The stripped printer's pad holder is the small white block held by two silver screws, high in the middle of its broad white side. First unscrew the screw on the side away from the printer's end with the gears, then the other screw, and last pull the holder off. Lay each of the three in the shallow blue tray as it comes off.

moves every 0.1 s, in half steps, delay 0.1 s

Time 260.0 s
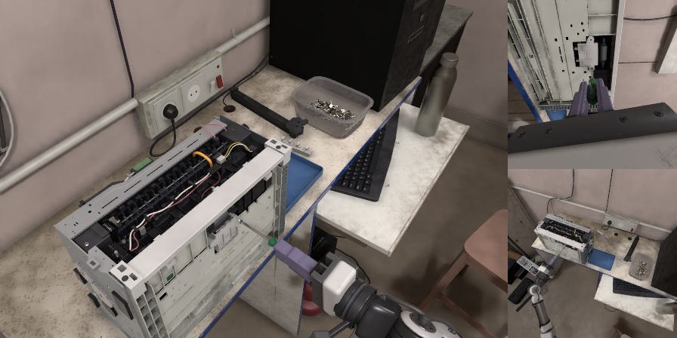C544 R510641354427499568489402486015e636679318

R498500502504500497500
R498502502523500481500
R497502504507500495500e501500496
R497502504482500514500
R497502504496500503500
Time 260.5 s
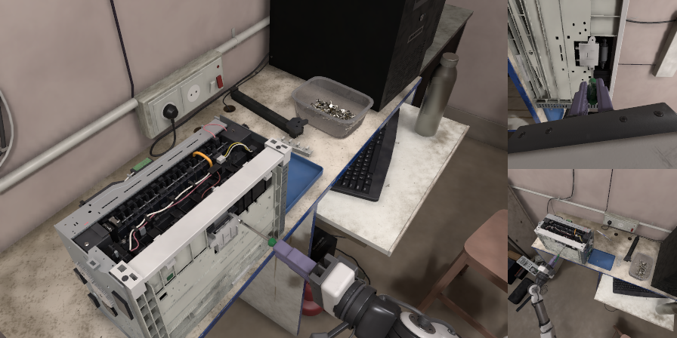C544 R510641354427499568489402486015e635679317

R499500504518500484500
R497500504507500495500
R497498504482500514500
R496500503487500510500
R495502505504500499500
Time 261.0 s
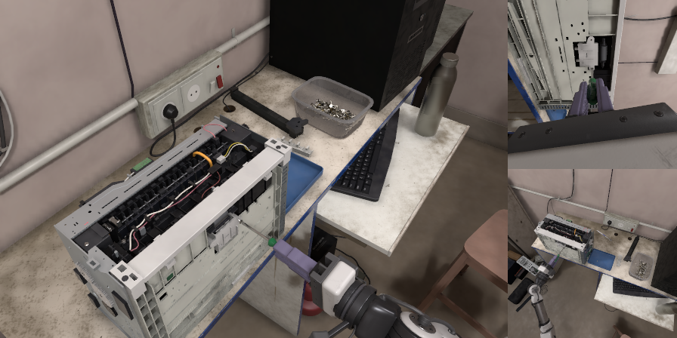C544 R510641354427500568491401490015e635679317

R495502505509500495500
R495500505504498497500
hold
hold
R498502502
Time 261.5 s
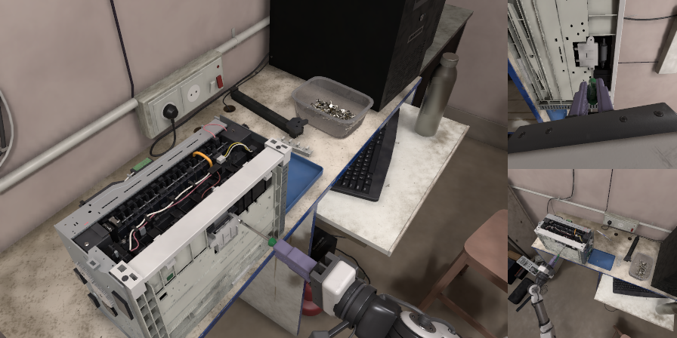C544 R510641354427499568488402486015e635679318

R502502500
hold
hold
hold
R498498502
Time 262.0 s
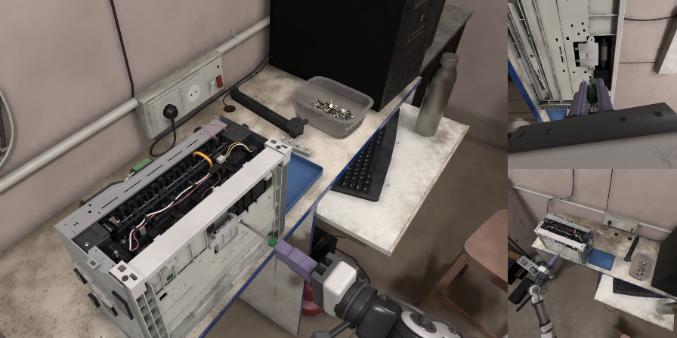C544 R510642354426499568488402486015e636678319

R497498504498500502500
R498500502491500507500e496502485
R498500502489500511500
R497500504506500497500
R497500504523500481500
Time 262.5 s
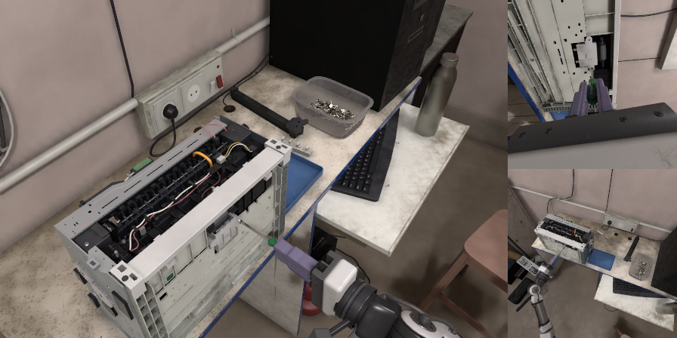C544 R510641354426499568491401489015e636679317

R497500504507500495500
R497500504482500514500
R497500504495500505500
R498500502520500487500
R496500501509500495500
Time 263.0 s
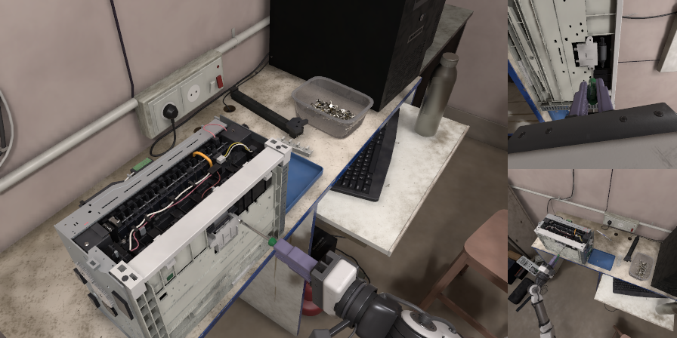C544 R510641354426499568486402483015e636679318

R496500501484500514500
R496500503486500512500
R495500505504500499500
R495500505509498493500
hold
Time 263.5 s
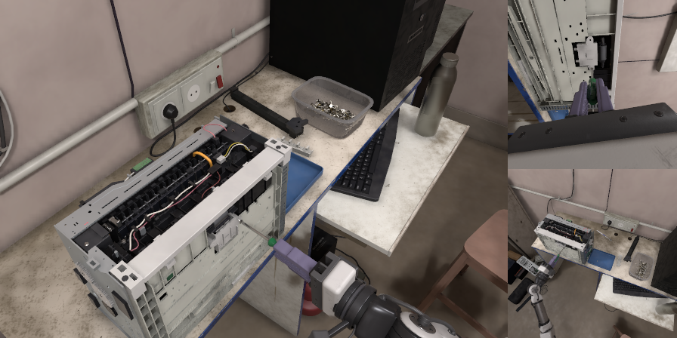C544 R510641354427499568489402486015e635679318

hold
hold
R498500502
R502502500
hold
hold
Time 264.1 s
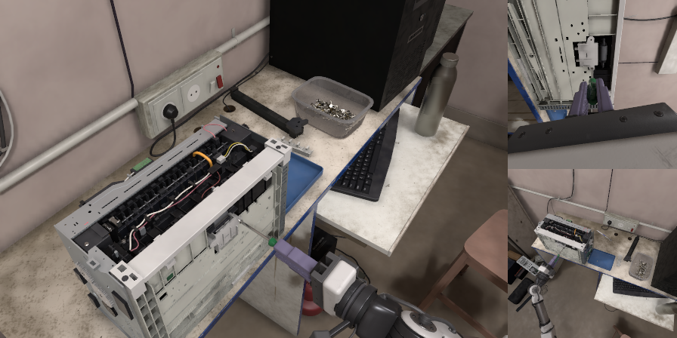C544 R510642354426499567489402486015e636678319

hold
R498500502
hold
R498498502491502507500
R498498502487502510500
R500498502504500497500e499502492
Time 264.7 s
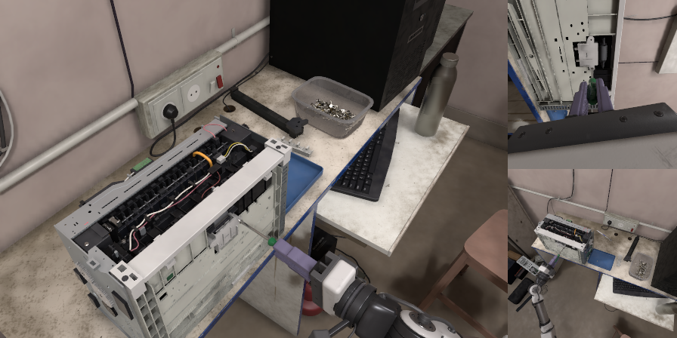C544 R510641355427499568491401490015e635679317

R502498500524498483500
R500498500507500495500
R498498498482502516500
R498500498495500505500
R500502500520500487500
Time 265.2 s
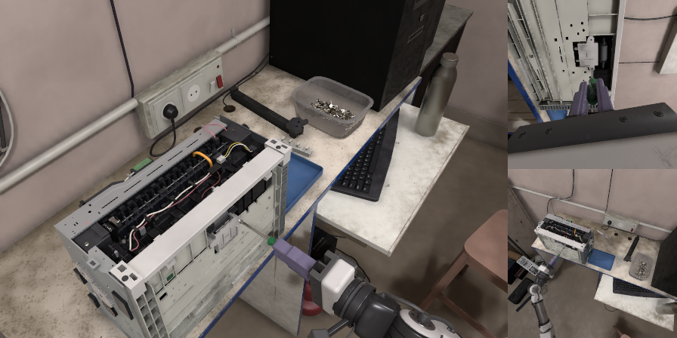C544 R510641355427500568492401491015e635679317

R500502500509500495500
R502500502484500514500
R500500502487498510500
R498498502503500496500
R498500502509500493500
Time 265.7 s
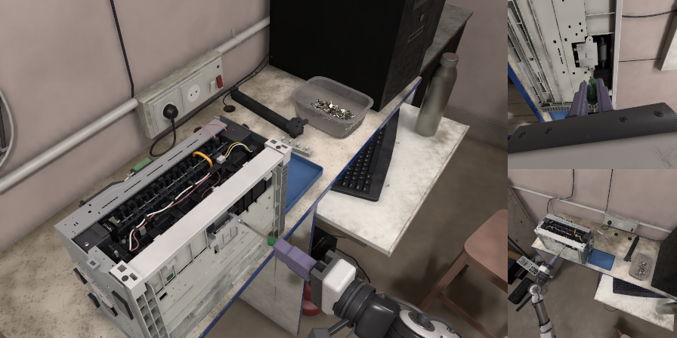C544 R510641355426499568491401489015e635679317

R498500502
hold
hold
R497500504538500471500e500500498
R497500504576500442500
